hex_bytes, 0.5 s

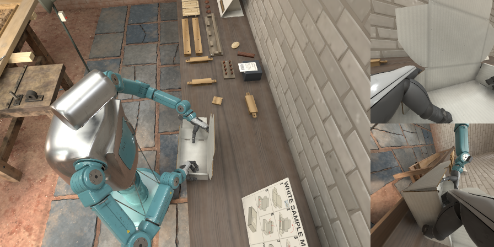R -20 1188 464, 57 82 -7, 8 2 100, 29, tips 14 23 123, 21 62 124, 5 72 124. L 27 1201 667, 1 68 -73, -99 12 9, 85, tips 20 3 124, 21 -97 125, 4 -97 125. Base. Camera 2058, -5 83 55, 100 6 0

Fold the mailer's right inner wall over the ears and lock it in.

8197C58278197F27EBED080B8747DA7FE79C7EB8017A47FA800800800800800800447800800800800800800800800800800800800
